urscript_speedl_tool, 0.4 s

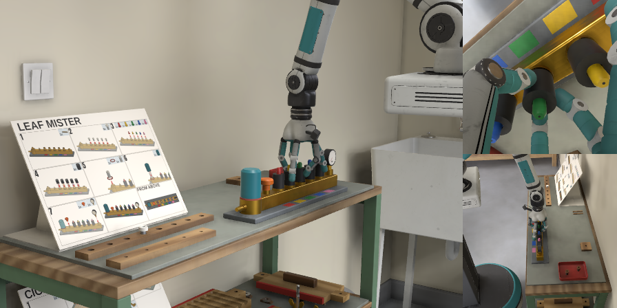R 196 348 1890, 0 100 0, -81 0 59, 25, tips 0 -19 145, 90 -29 145, 12 17 146, -13 17 146, -89 -29 145. Camera 441, 0 16 99, 100 -1 0

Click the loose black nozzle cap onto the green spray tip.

speedl(in_tool([-0.001, -0.001, 0.014, 0.00, 0.00, 0.00]), a=5)
rq_move(239)
set_thumb([0.000, 0.000, 0.000])
set_index([0.000, 0.000, 0.000])
set_middle([0.000, 0.000, 0.000])
set_ring([0.000, 0.000, 0.000])
set_little([0.000, 0.000, 0.000])
